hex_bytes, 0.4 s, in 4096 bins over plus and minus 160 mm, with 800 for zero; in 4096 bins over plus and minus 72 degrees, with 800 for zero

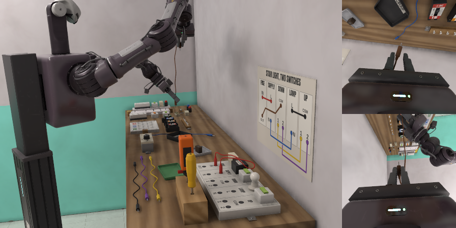R 42 61 1725, -10 67 73, -99 0 -14, 10. L 14 351 1775, 65 75 -13, 3 14 99, 24. Base. Camera 546, -1 23 97, 100 5 0

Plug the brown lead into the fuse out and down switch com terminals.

800800800800800800FFF82B805825800800800C8C800800800
